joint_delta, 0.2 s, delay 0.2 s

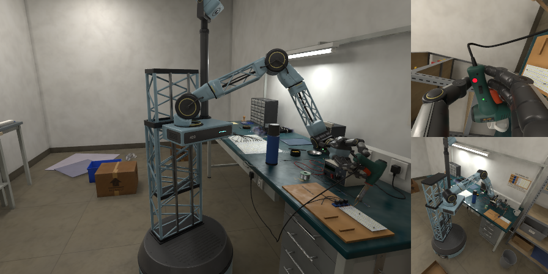R joints -51 59 -12 94 -96 73 -37, 809 324 228, 85 -53 -4, -14 -15 -98, 32, tips 0 -27 176, 30 19 177, 0 28 177, -30 62 178. Torso joints 512. Base. Camera 1114 -715 548, -76 60 -25, 62 78 0

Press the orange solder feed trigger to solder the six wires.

R499490498503501499494486t500525491i500481492m500480493r500500500
